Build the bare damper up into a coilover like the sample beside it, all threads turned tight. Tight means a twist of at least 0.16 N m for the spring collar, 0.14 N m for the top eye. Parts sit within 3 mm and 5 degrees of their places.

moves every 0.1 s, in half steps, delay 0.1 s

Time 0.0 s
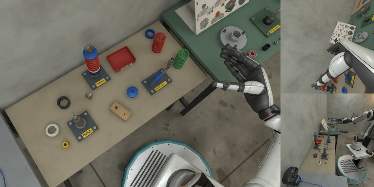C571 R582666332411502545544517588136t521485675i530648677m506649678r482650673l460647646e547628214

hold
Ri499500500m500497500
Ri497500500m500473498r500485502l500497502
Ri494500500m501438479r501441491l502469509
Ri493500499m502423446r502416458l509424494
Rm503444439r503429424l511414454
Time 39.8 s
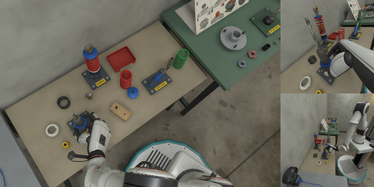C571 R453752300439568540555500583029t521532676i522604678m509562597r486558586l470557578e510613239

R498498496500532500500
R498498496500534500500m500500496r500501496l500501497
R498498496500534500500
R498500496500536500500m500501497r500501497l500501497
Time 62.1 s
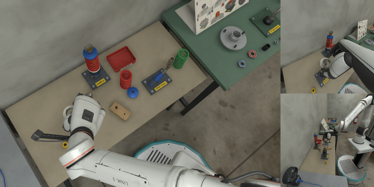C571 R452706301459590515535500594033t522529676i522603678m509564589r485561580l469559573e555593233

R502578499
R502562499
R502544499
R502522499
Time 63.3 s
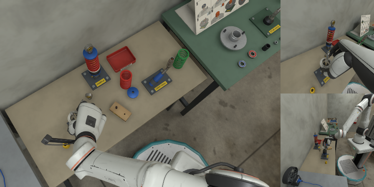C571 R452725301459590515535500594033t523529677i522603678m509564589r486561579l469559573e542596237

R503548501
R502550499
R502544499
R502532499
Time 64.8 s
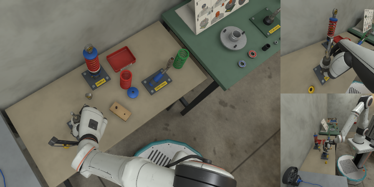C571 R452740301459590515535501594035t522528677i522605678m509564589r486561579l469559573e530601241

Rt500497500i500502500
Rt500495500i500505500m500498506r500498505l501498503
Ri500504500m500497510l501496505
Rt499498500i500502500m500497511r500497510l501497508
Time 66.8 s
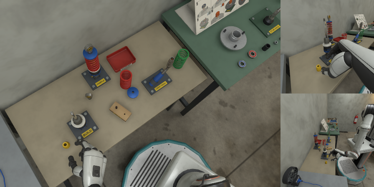C571 R448752271441571540536479591024t521535676i522599678m509562605r486557593l470555584e506617219

R493510503r500500501l500500501
R498502501i499505501
R501500502l500500501
hold
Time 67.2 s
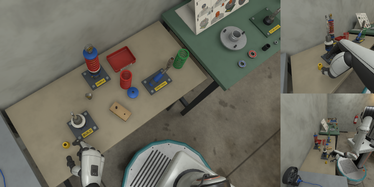C571 R446754271440570539535479591025t521533676i522599678m509561606r486557594l469555585e503620219

hold
R502500499
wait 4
R503500503
hold
hold
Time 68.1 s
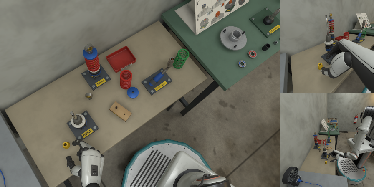C571 R446755271441570539535479591026t521533676i522599678m509561606r486557594l470555585e503620219

hold
R492510508
R483522516
R474534522
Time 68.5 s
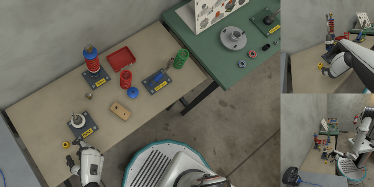C571 R445757272441570539535479591026t521533676i522599678m509561606r486557594l470555585e502621220

R473536522
R474532520
R480526515
R485518511
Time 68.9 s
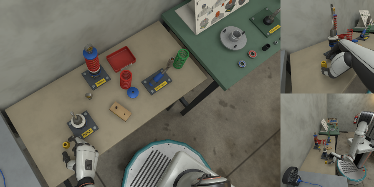C571 R438764277441570539535479591026t521533676i522599678m509561606r486557594l470555585e495629223

R489512509
R494506507
R501502502
hold
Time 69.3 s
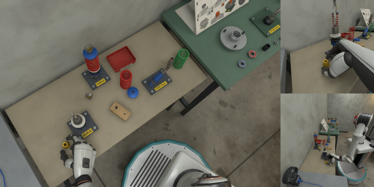C571 R436767278441570539535479591025t522533676i522599678m509561606r486557594l470555585e493632224

Rt499502501i500497500
Rt499507501i500491500
Rt499511500i500488500
Rt499504499i500496499m500500499
Rt500509498i501492498m500500497r500500497l501500498
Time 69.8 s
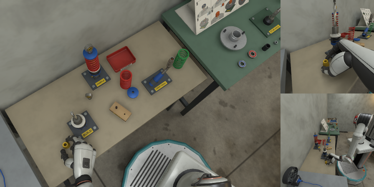C571 R436767278440570539535479591015t522540677i522592678m509561606r486557594l470555585e493632224

Rt501513496i502488496m500499495r500500496l501500496
Rt501509498i501492498m500500495r500500496
Rt500508498m500500495r500500496l501501496
Ri500493498m500500495r500500496l501501496
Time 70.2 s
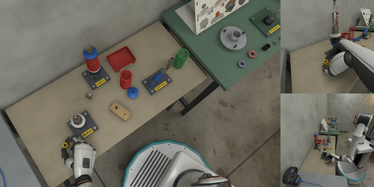C571 R436767278441570539535479591010t522543676i522588677m509561601r486557590l470556581e492632224

Rt500508498m500500496r500500496
Rt501509498i501492498m500500496r499501496l500501497
R503494501m500500496r499501496l500501497
R502476499i501491498m500500496r500501496l500501497
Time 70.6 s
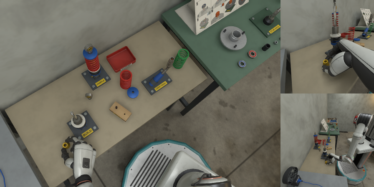C571 R436767278441570539535479591010t521543676i522588677m509562596r486557586l470557577e492632224

R501454497t501510498m500500496r500501496l500501497
R497432493m500501497
R493414488t501511497i502490497r499502498l500501498
R489402485500502500500t501513497i502488497m500502498l500501499
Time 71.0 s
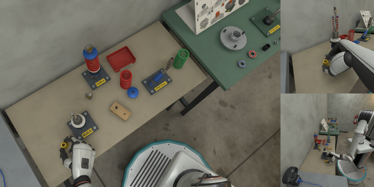C571 R436758277440570539535479591010t521543676i522588678m510562591r486558581l469558573e498625224

R490398487t501514496i502486496r499502499
R495396493500504500500t501516496r500502499
R501396502i502485496
R507396510500504500500t502516496
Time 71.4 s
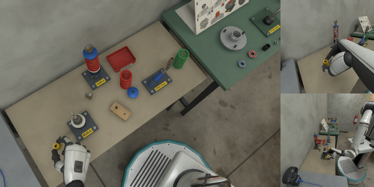C571 R434736274441571539536479591011t521543676i522588678m510564589r485560580l469559572e513611224

R513398516499506503500
R522400526499506503500
R527404534500506500500
R532410545500508500500
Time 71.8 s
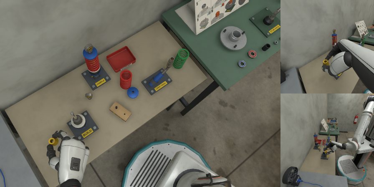C571 R436714278442571541539480590011t521544676i522588678m510564589r486561579l469559572e531600226

R540420553501508502500
R547430560501508502500
R552442567501508502500t501514496i502486496
R548470562
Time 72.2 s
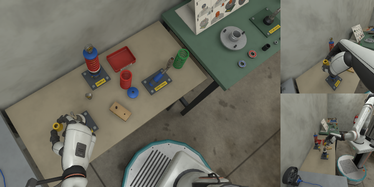C571 R444696289444571543544481588011t521544676i522588678m510564589r486561579l469559572e549594230

R540494555503506501500
R526514535
R510524513
R503520503
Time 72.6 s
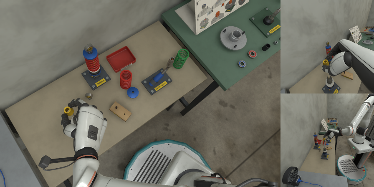C571 R452694300445571545546481587011t521544676i522588678m510564589r486561579l469559572e555593231

R503508501
R503502501
hold
hold
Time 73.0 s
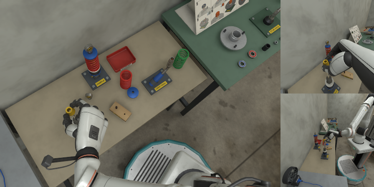C571 R453696301445570545547481586011t521544676i522588678m510564589r486561579l469559572e553593231

hold
R503502501496500500500
R504508500494500500500
R504514500494500502500
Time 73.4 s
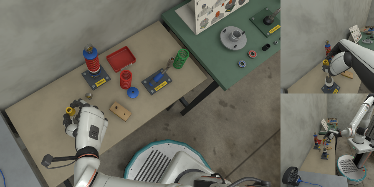C571 R453697301446571544547482586011t521544676i522588678m510564589r486561579l469559572e553593231

R502520499
R502524499500500500500
R502526499
R500534500
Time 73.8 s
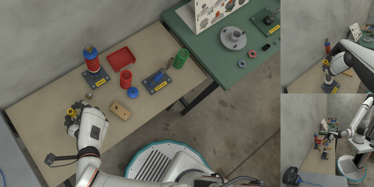C571 R453702301445572543547484587011t521544676i522588678m510564589r486561579l469559572e551594232

R501548502
R503562501
R502570499
R502564499
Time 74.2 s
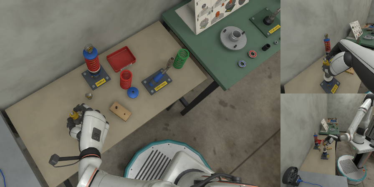C571 R453714301445572543547484587011t521544676i522588678m510564589r486561579l469559572e542596233

R503548501
R504532500t502515496
R503522501
R502512499
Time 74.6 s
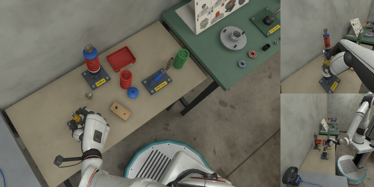C571 R453724301445571543547484587011t521544676i522588678m510564589r486561579l469559572e532599235

hold
hold
R503502501
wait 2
Rt500508498i501493498
Rt499500500i500499500
Rt500499500i500501500
Rt500498500i500501500
Rt500498500i500502500
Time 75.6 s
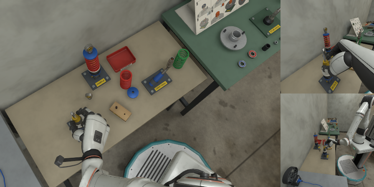C571 R453725300445571543547484587013t522542677i522590678m510564589r486561579l469559572e530600235

Rt500498500i500502500
Rt499495500i499506500m500499506r500497504l501498503
Rt499496500r500496505l501496505
Rt500498500i500503500m499498511r500497509l501497508
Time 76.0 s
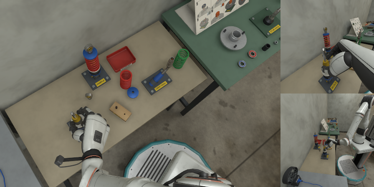C571 R453725301445572543547484587019t522538677i521594678m510563592r486559582l469558574e530600235

Rm499500506r500499506l501499506
R508490494t500497500i500503500m499501506l501499504
R520476485m500500503r500500503l501500502
R531464480500502500500m500500503r500500503l500500503
